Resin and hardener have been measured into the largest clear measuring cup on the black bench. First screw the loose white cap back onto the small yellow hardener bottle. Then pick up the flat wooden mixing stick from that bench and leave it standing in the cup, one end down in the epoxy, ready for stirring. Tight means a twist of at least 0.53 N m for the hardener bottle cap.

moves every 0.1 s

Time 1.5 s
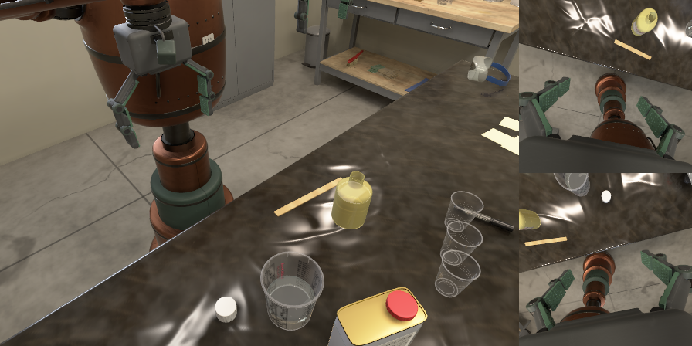C540 R462587382500600500425500434138e376534378 L540570466500600500425500434138e566519548

R500500500500500500492
R502504495500506500500 L499506495499499498500
R506510486500516500478 L499515487497498495496
R512519475500528500500 L499528477495497492500
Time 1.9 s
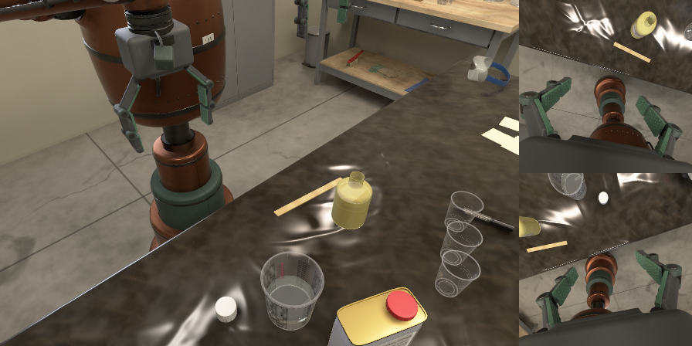C540 R463589379500600500418500443120e376535378 L540573464503600498426501433134e566519547

R516525465500538500475 L499538469493496489500
R519530459500545500500 L498546463492496487500
R520532456499549500477 L498548460491495486492
R521533455499551500500 L498549459490495486500
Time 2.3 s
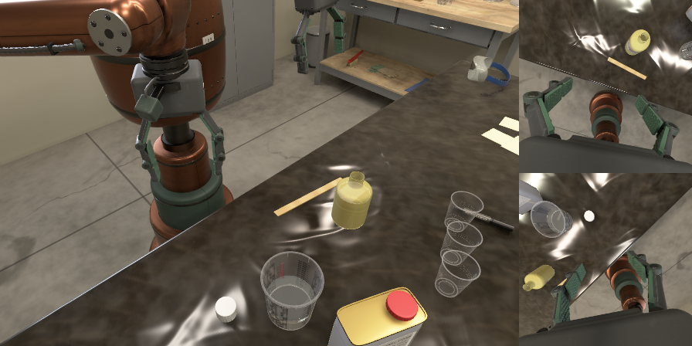C540 R469599365499600501400499493092e383539377 L539589451519598490430506429127e566523537

R521534454499551500471 L498549459489495486500
R521535455499550499500 L498551459489496486500e495516459
R520536458499547499500 L498551459488496485500
R517540464498541499500 L499551460487495484500
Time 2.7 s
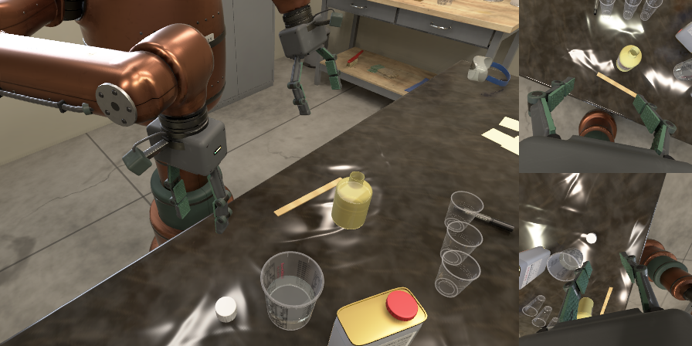C540 R475610351499600501410499544067e393545376 L538605438533592481435508425126e564529522

R514545470498534500500 L499550461486494483500
R512551477498526500500 L499551462484494481500
R510554482499520499500 L500552463483494480500
R509556487499516499500 L500552464481495479500
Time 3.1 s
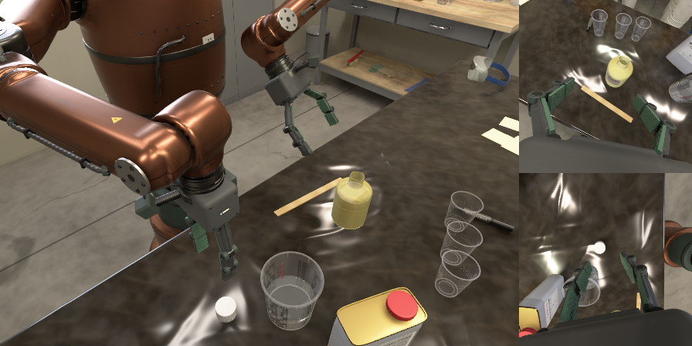C540 R480627342499600501432499573067e402554377 L538623425554578469442507419126e558539504

R507556488499513499500 L501550465481495480500
R506551491499510499500 L502544469483496482500
R505543493499508499500 L505536475487497486500
R503531497 L506525482491498491500
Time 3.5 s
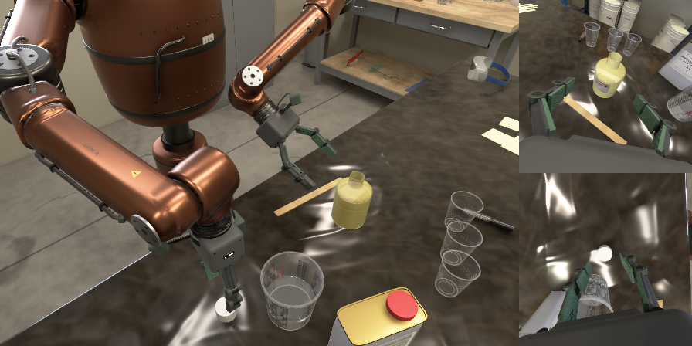C540 R482646338500600501444499583067e407564380 L539640412571556458448502414126e549555490

R502520499499503500500 L507515489
R501510500 L505507495497500498500
R501503500499500500500 L503502499
hold
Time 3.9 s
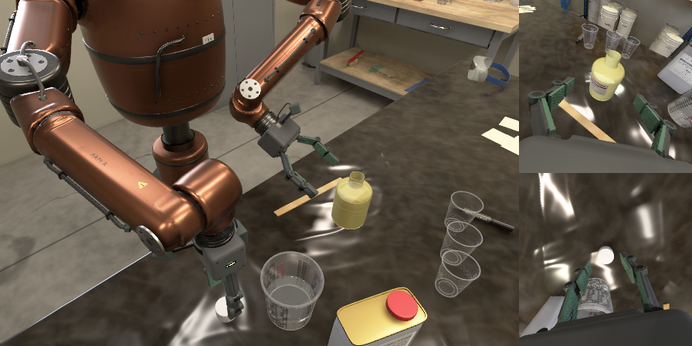C540 R482650337500600500445500584067e409567381 L540643410573553456449500414126e546559487

hold
hold
R500500501 L501501500
R500505501 L507504497
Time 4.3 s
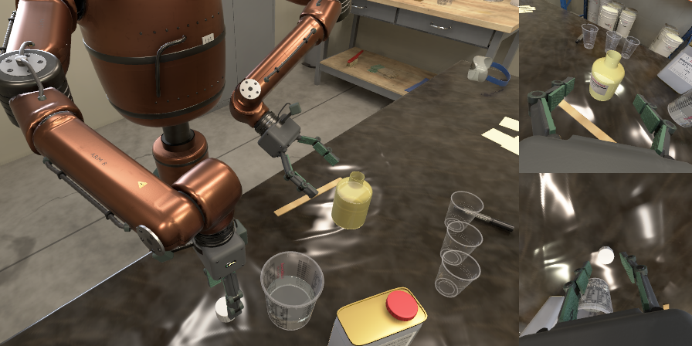C540 R482650337500600500445500583067e409566380 L540643410573553456449500414126e546559488

R500511501 L513508493
R500518500 L521513488
R500522500 L525517486e498504498
R500523500 L527519485e495501494
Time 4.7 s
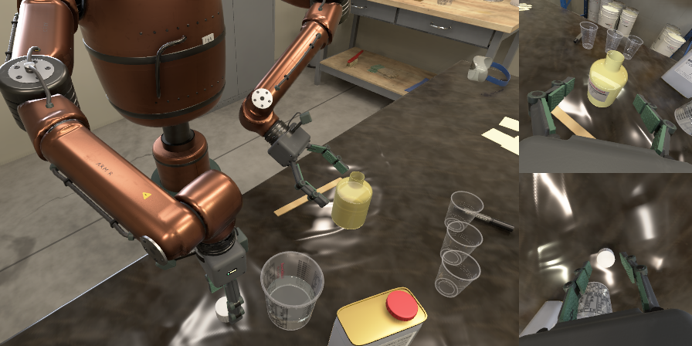C540 R482657338500600500445500583067e410569381 L548648406573553457449500414126e546561488

R499521501 L526517486500500500486
R500516500 L522515488
R500512501 L518512491
R500508500 L511509494
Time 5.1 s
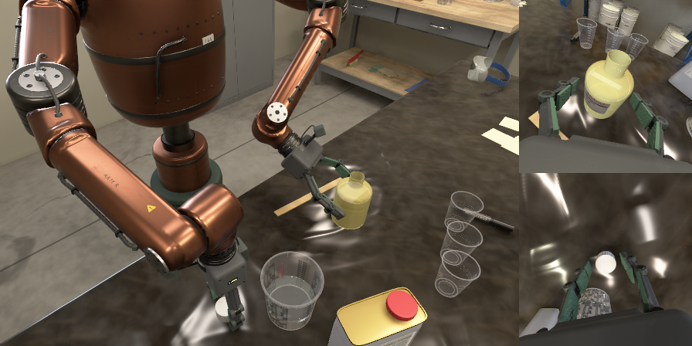C540 R482662337500600500445500583067e412573383 L555653401573553457449500414112e545563486

R500505501 L507504496
hold
hold
hold
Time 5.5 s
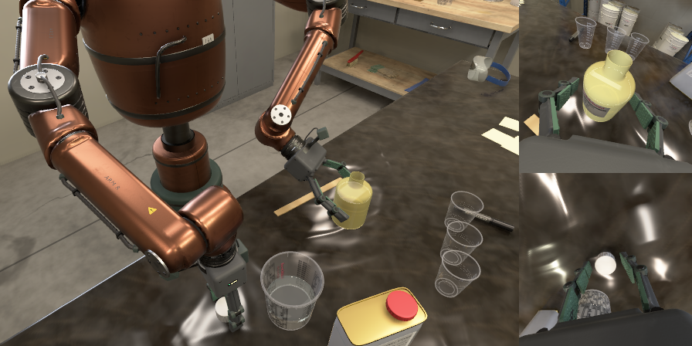C540 R482663338500600500445500583067e412574383 L556654401573553457449500414112e545564486

R500499500500500500460 L500500500500500500460
R500499500500500500460 L500500500500500500460
R500500500500500500460 L500500500500500500460
R500500501500500500460 L499500501500500500460
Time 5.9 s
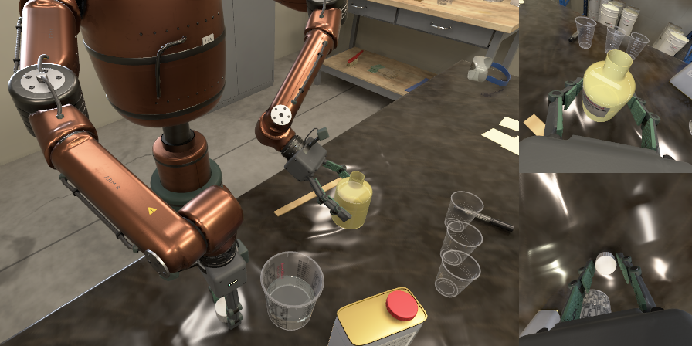C540 R482663337500600500445500583048e412574383 L556654400573553457449500414092e544564486

R500500501500500500460 L500500501500500500460
R500499501500500500460 L500500501500500500460
R500499500500500500490 L500499500500500500490
R500499500500500500490 L500499500500500500490
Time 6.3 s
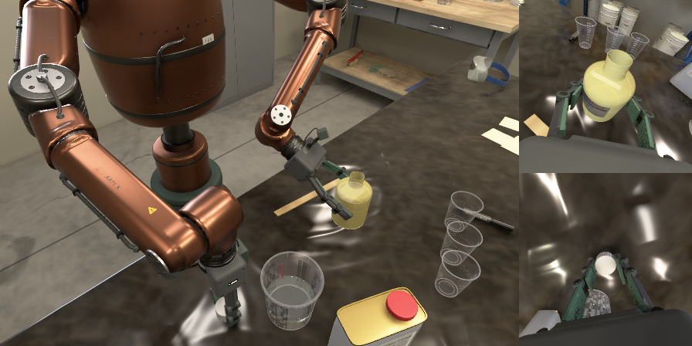C540 R482663338500600500445500583041e412574383 L556654401573553457449500414082e545564486

R500500500500500500490 L500499500500500500490
hold
hold
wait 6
R500487502500497500500 L499496500
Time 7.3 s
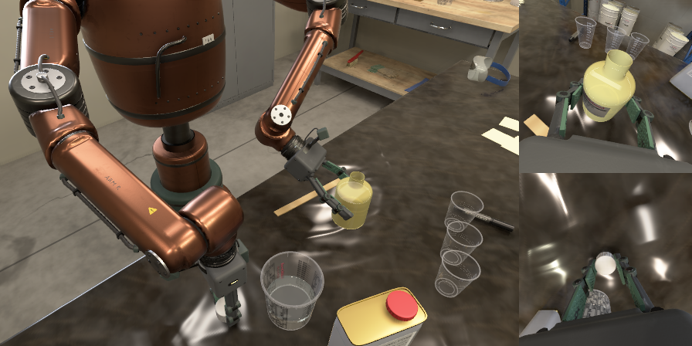C540 R482663338500600500445500583041e412574383 L556654401573553457449500414082e544564486

R501474504500493500500 L498494499
R503458508500485500500 L494492497
R504450513500476500500 L489492495
R507445519500466500500 L481494491
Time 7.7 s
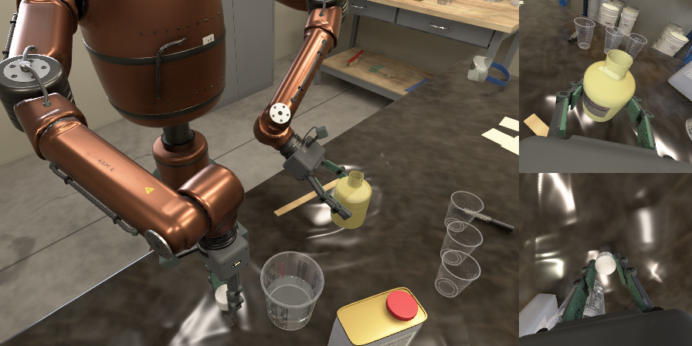C540 R483652340500600499433501574041e408567380 L555653400573553457449500414082e544563485

R510445523501459500500 L476495488
R516451528501455501500 L472496486
R522458532501454501500 L470497486e479499481
R531469537501455501500 L470498485e476495478
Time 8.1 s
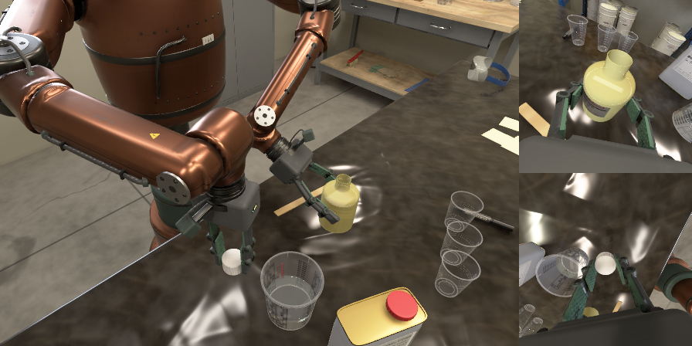C540 R488635348500600500405500531041e407558379 L546652395573553457449500414082e538563480

R538477540500456500500 L471498485e475496479
R543484542500456500500 L471499485e477500482
R545486542500456500500 L472499486
R547487543500456500500 L476500488
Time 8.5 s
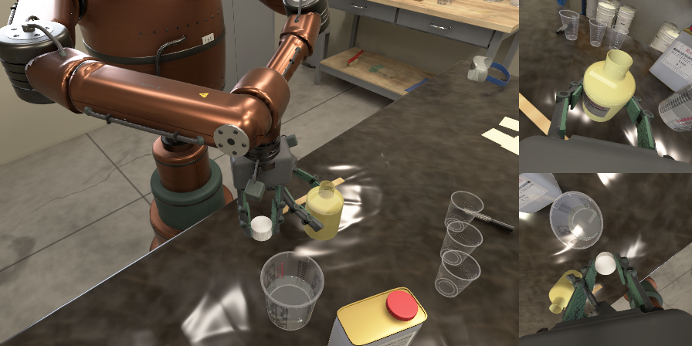C540 R503627362500600500403500477041e418555382 L536652390573553457449500414082e529563473

R546487543500457500500 L482502491
R546486543500457499500 L489503495499501500500
R545487542500458499500 L494504498
R541491539500461499500 L497503500
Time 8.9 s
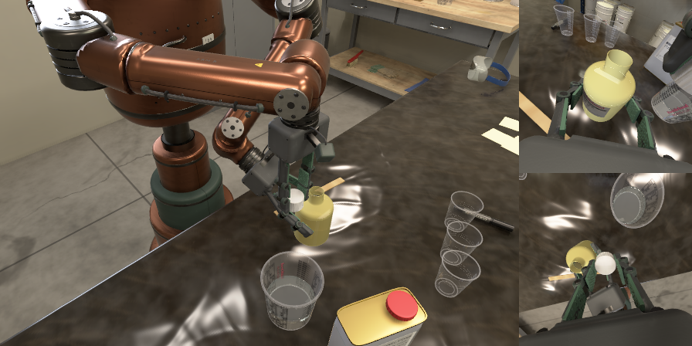C540 R519623376500600500427500432041e433553389 L531653387573553456449500414082e525565471

R536495534499466500500 L498502501
R526502525499474500500 L499501501
R517505517500483500500
R508508508500491499500
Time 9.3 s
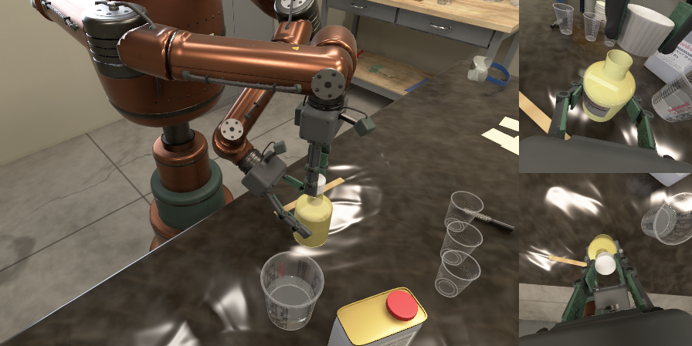C540 R530623386499600500455500411041e444553397 L530654387573553456448500414082e525566471

R503508503
R500506501
hold
hold
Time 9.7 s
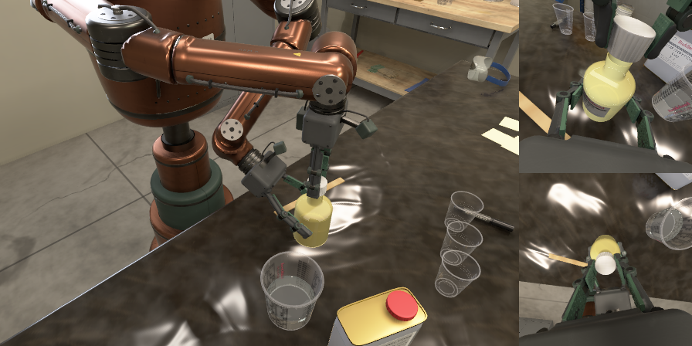C540 R531625387500600500458500409041e444554397 L530654387573553456448500414082e525566471

R500500500 L500499500500500500500
hold
hold
hold
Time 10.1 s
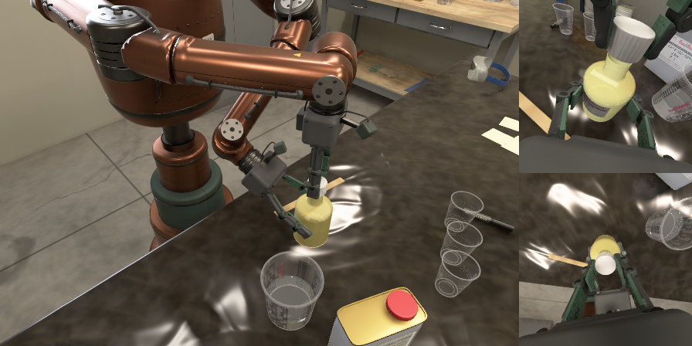C540 R531625387500600500458500409041e445554397 L530654387573553456449500414082e525566471

R500501501
R500502502
R499505502
R499506501
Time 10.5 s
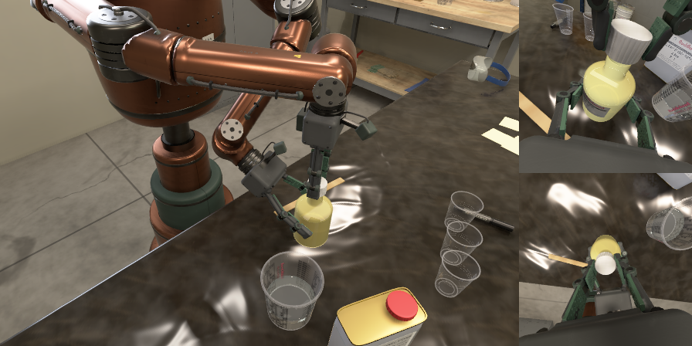C540 R531626387500600500458500409041e445555397 L530654387573553456449500414082e525566471

R499508500
R500508500
R500506500
hold
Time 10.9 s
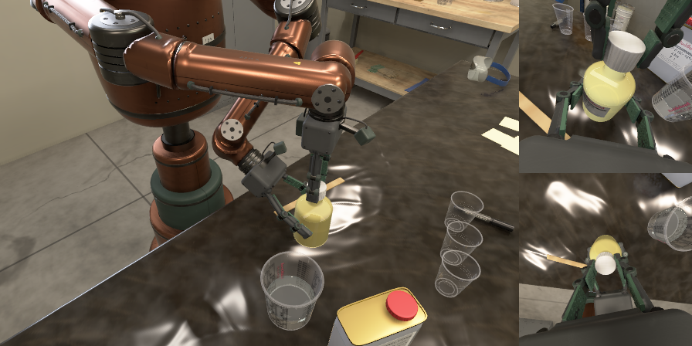C540 R531629387500600500458500409041e445556397 L530654387573553456449500414082e525566471

hold
hold
R499504501
R500508501
R500510501
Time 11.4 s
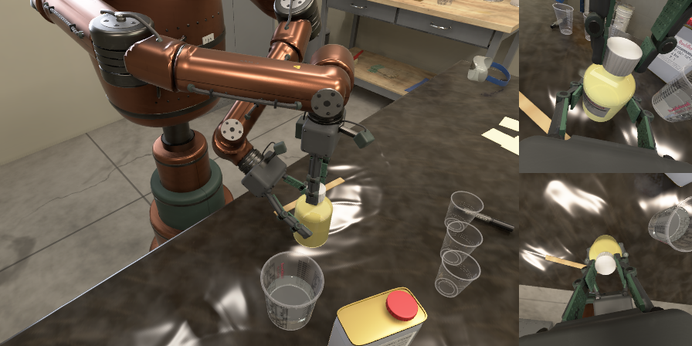C540 R531631387500600500458500409041e445557397 L531654387573553456449500414082e525566471

R500509500500503500500
R500505500500522500500 L499499501500498500500
R500502501500543500500 L499499501500497500500
R499502501500559500500 L499499501500496500500
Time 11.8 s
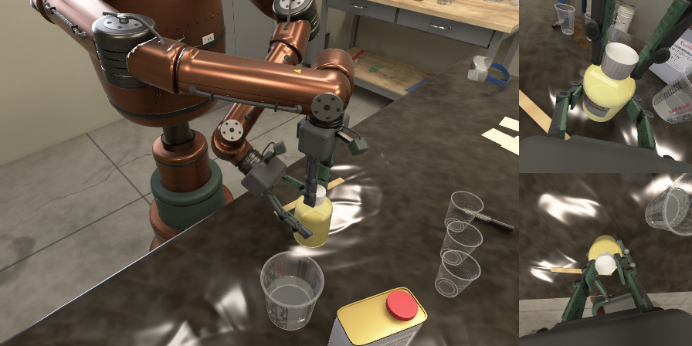C540 R531632387500600500433500426041e445558398 L531654387574553458450500413082e524566471

R499502500500563500500 L499499501500496500500
R499502500500564500500 L499499500500496500500
R500502500500565500500 L499499500500495500500
R500502500500566500500 L500499500500495500500
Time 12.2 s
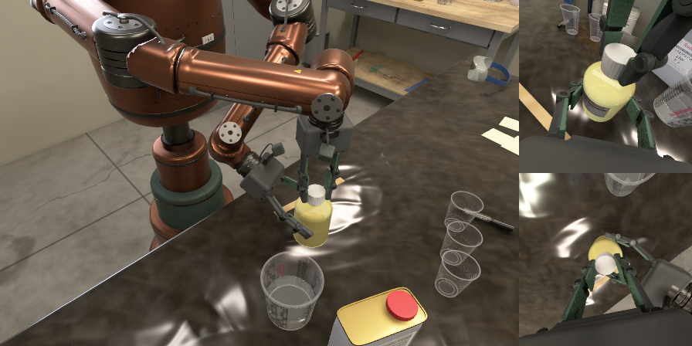C540 R531632387500600500400500494041e445558398 L530654387576553462455500411082e522567470

R500502500500565500500 L500499500500496500500
R500502501500565500500 L500499501500496500500
R500502501500565500500 L500499501500496500500
R500502501500565500500 L500499501500495500500
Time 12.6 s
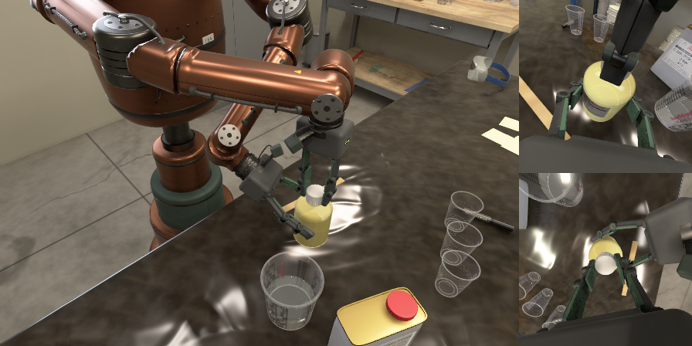C540 R531633387500600500425500567041e445558398 L530654387578553466459500409082e520568469

R499502500500565500500 L499499501500496500500
R499502500500565500500 L499499501500496500500
R499502500500565500500 L499499501500496500500
R500502500500565500500 L500499500500495500500
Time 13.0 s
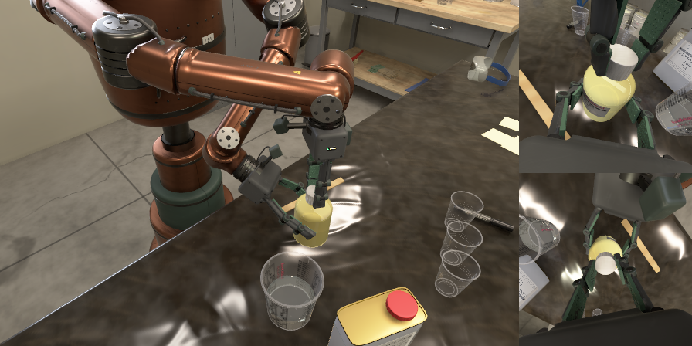C540 R531633387500600500494500600041e445558398 L530654387579553469464500407082e518569468

R500502500500565500500 L500499500500495500500
R500502500500565500500 L500499500500496500500
R500502501500565500500 L500499501500496500500
R500502501500564500500 L500499501500496500500
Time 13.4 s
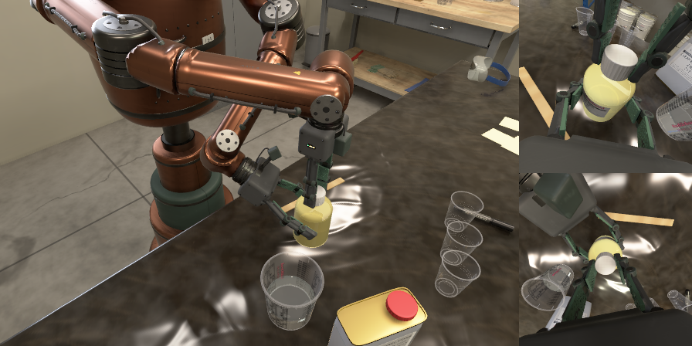C540 R531633387500600500566500575041e445558398 L530654387581553474469500405082e515571467

R500502501500564500500 L500499501500495500500
R499502500500564500500 L499499500500496500500
R499502500500565500500 L499499500500496500500
R499502500500565500500 L499499500500496500500
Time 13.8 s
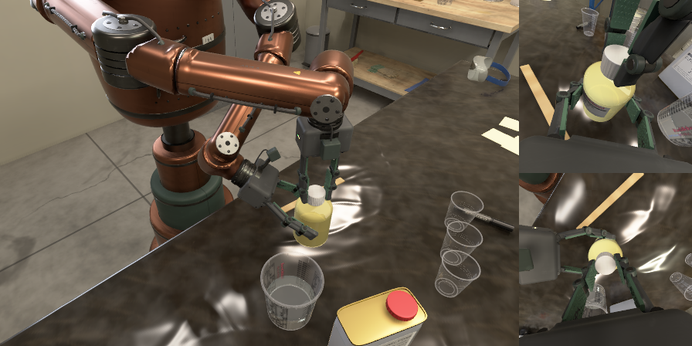C540 R531633387500600500600500507041e445558398 L530654387582553478474500404082e513572466

R500502500500565500500 L499499500500496500500
R500502500500565500500 L500499500500496500500
R500502500500565500500 L500499500500496500500
R500502500500565500500 L500499501500495500500
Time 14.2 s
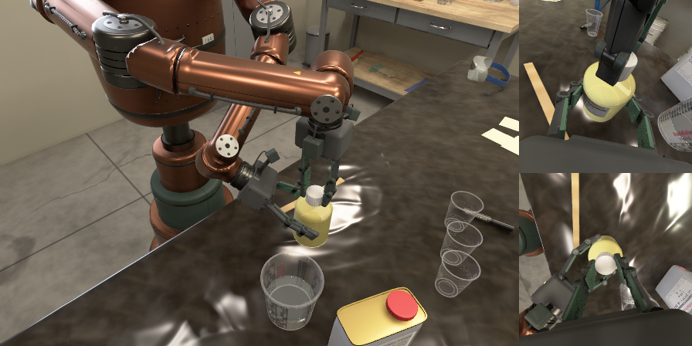C540 R531633387500600500575500434041e445558398 L530654387583553482479500402082e510573465

R500502500500564500500 L500499501500495500500
R500502501500564500500e501506501 L499499501500495500500
R499502500500561500500 L499499501500496500500
R499502500500543500500
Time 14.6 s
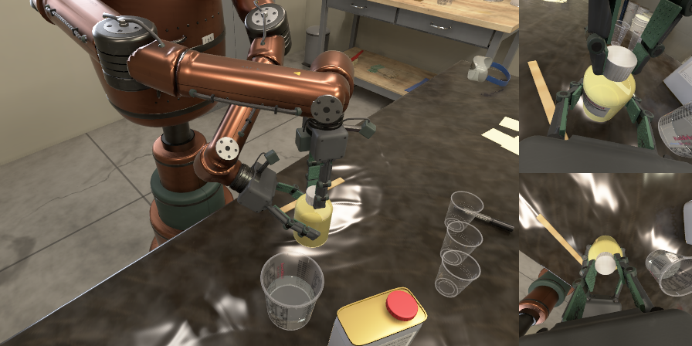C540 R531633387500600500511500401041e445559398 L530654387584553485483500402082e507574464

R500502500500523500500
hold
hold
R500502500
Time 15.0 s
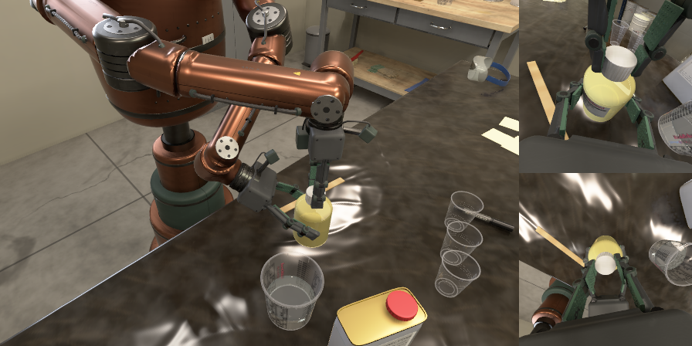C540 R531633387500600500502500400041e445559398 L530654387583553484481500402082e508573465

R500502500500504500524 L500500501500496500534
hold
hold
hold
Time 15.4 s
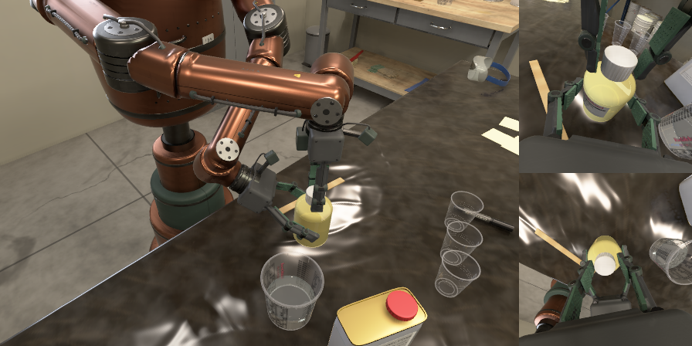C540 R531634387500600500498500400059e445559398 L530654387584553487484500401102e506574464

hold
hold
hold
hold
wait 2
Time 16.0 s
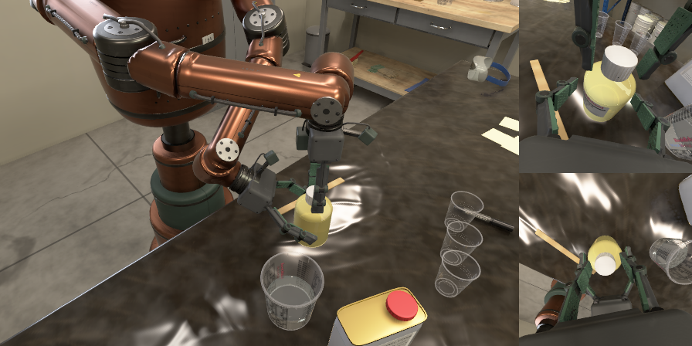C540 R531634387500600500498500400065e445559398 L530654387584553487485500401116e506574464

R500491501 L493495501
R499483502500499500500 L484490502
R497475507500496500500 L474483503e494484494
R493473513500491500491 L468480505e493481494
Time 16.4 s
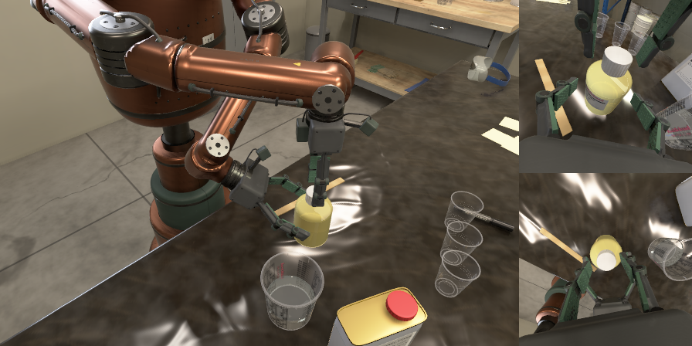C540 R531628388500600500501500400065e444557397 L525651388584553487485500401116e505572463

R489476525500484500500 L467479511500500501500
R485483535500478500485 L468482518501500503500
R484497542500474501500 L473486530501500507500
R486510543501474501495 L478491542502499510500
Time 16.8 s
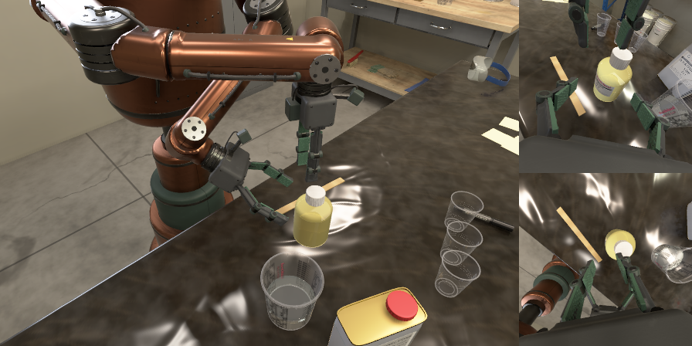C540 R526623400501600499527499404048e440554393 L514645395581557486484500401116e507565462

R491526537501477501500 L483495554502499513500
R497538531501480501495 L486499560503499514500
R501547524501484500500 L486501564503499515500e548488525
R503551520501488500500 L487501564503499515500
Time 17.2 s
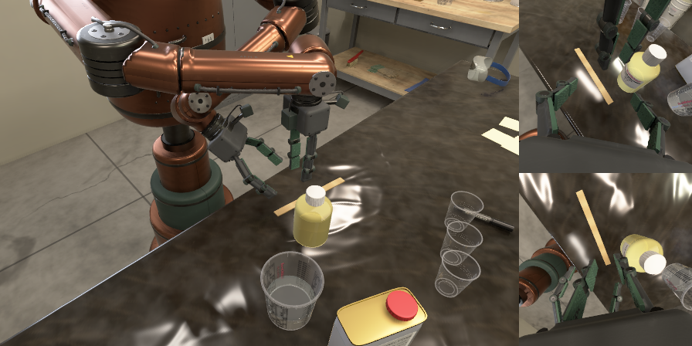C540 R525634410500600500547500412040e440560394 L509644413572568487483499401116e523560469

R503547514500491500500 L488501560503498515500
R503539510500494500500 L489500552503498513500
R502526506500496500500 L492501539503498510500
R501517502 L494501527502499506500
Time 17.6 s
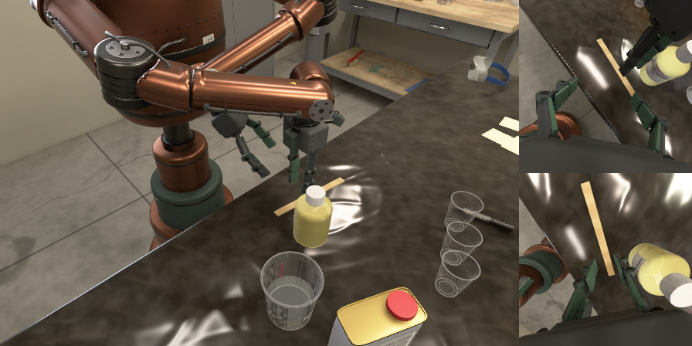C540 R526650414499600500555500416040e442568397 L505644433559580490484499401116e536558477

L496501514
R499502500 L498500506
hold
hold
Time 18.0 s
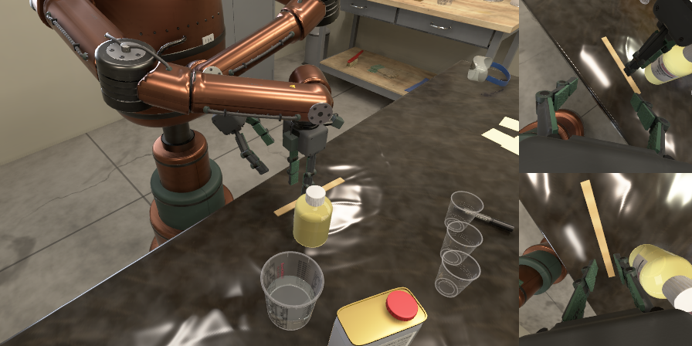C540 R526651414500600500555500417040e442569398 L505644435558581491485500401116e538558479

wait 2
L500500500500500501500
R500504500
R500513500
R500523501
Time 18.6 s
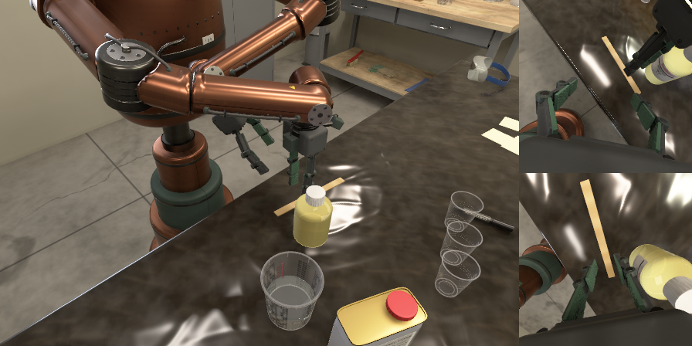C540 R526652414500600500555500416040e442569398 L505644435557581491485500401116e538558479

R500529501
R499529500
R500524500
R500518500
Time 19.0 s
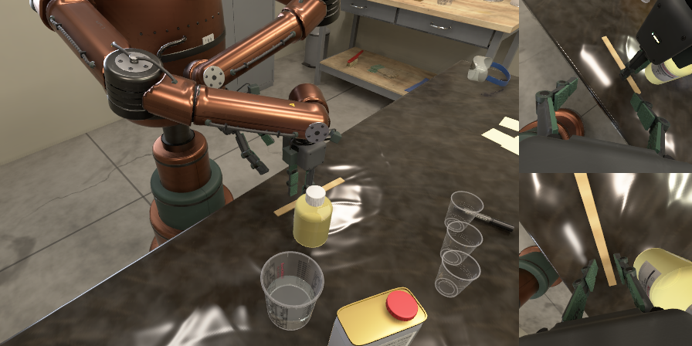C540 R526662414499600500555501416040e443575400 L505645435557581491485500401116e538558479

R500510500
hold
hold
R500502500
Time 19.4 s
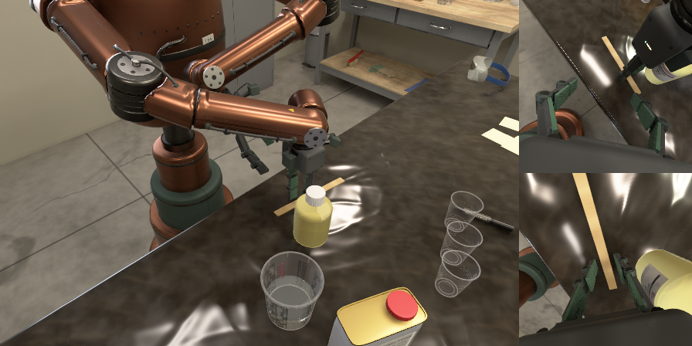C540 R526664414500600500555500416040e443576401 L505644435557581491485500401116e538558479

hold
R500502500500500500490
R500502500500500500490
R500502500500500500490
R499502501500500500490
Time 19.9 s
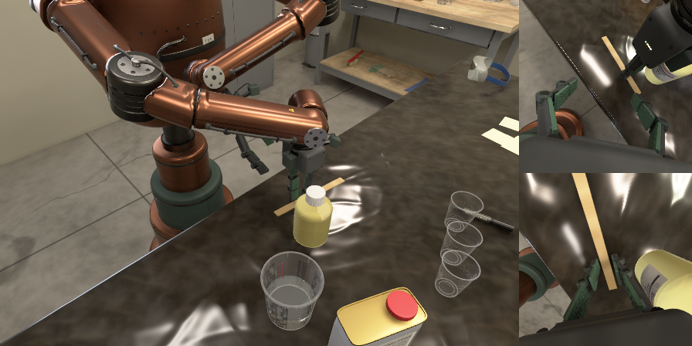C540 R526664414500600500555500416029e443576401 L505644435557581491485500401116e538558479

R499502501500500500490
R499501501500500500490
R500501500500500500477
hold
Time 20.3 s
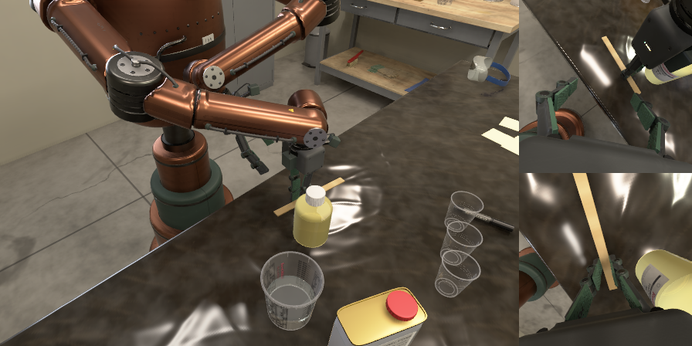C540 R526665414500600500555500416020e443576401 L505644435557581491485500401116e538558479

hold
hold
hold
hold
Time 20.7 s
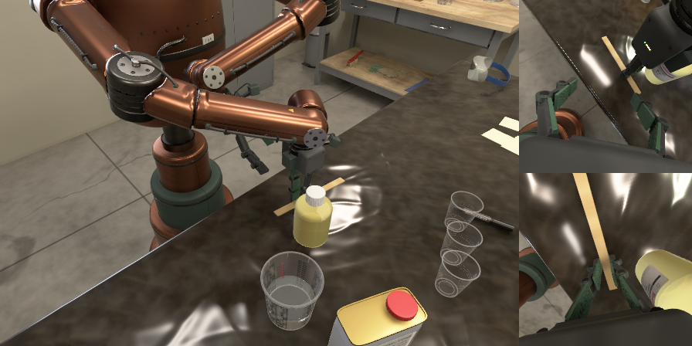C540 R526665414500600500555500416019e443576401 L505644435557581491485500401116e538558479

R499488499
R498474497
R494457492498499501500
R489449488497498502500
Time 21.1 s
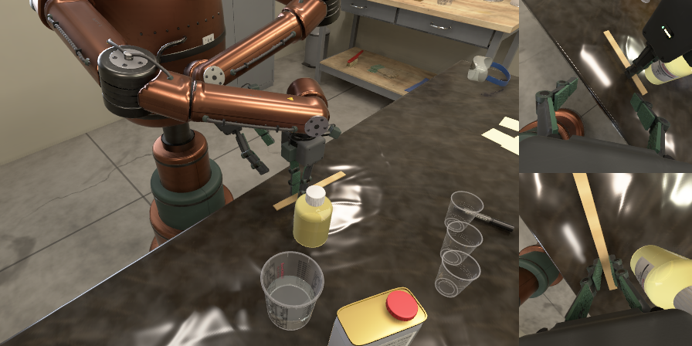C540 R525655413500600499555499417019e442572398 L505644435557581491485500401116e538558479

R483446480496497502500
R480445475495497503500
R477445470495497504500
R475445469494497504500
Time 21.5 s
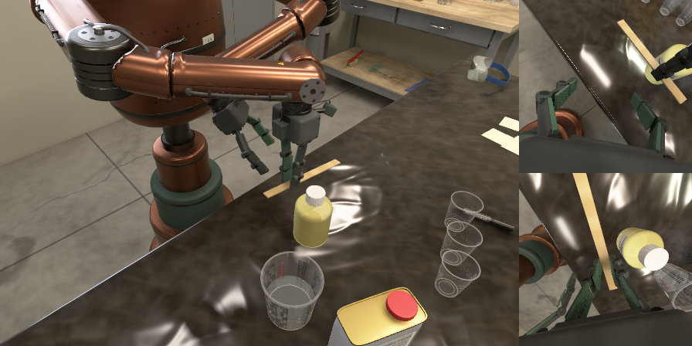C540 R519639405498600493558496419019e436560392 L505645435557581491485500401116e538558479

R474445468494496504500
R475445468493496504500
R475445467493496504500
R477447466493496505500
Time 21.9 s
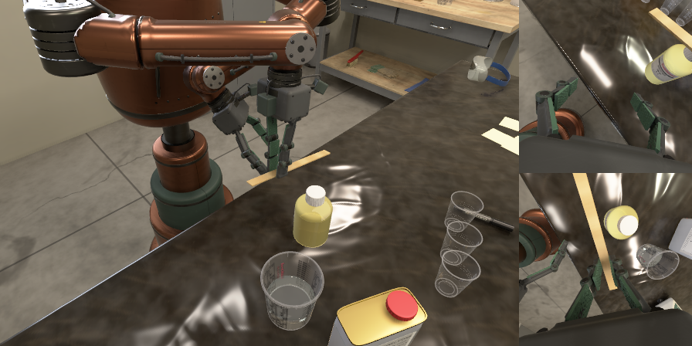C540 R509617393494599484563491423019e429547387 L505645435557581491485500401116e538558479

R481452462490494506500
R487458456488493508500
R494466448483491511500
R500472442481489513500
